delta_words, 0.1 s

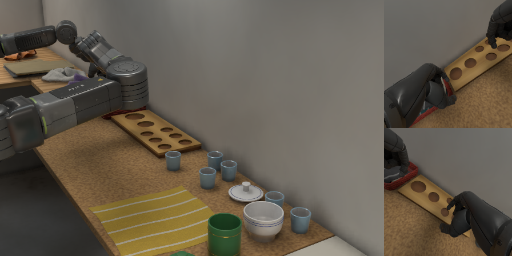R -212 468 1471, -6 99 9, 82 0 57, 27, tips 15 18 124, 15 75 125, 6 44 74, -10 40 66, -22 39 59. L -301 468 1625, 4 99 -10, -91 0 -42, 26, tips 15 -19 124, 15 -75 125, 6 -43 75, -10 -40 66, -22 -39 59. Base. Camera 602, 0 35 94, 100 0 0

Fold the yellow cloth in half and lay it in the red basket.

R right 1 down 1 away 1 tipaway 0 open 1t500499500i500500500m500500500r500500499l500500499 L right 1 down 1 away 1 tipaway 0 open 1t500500500i500500500m500500500r500500500l501500500 B493477500
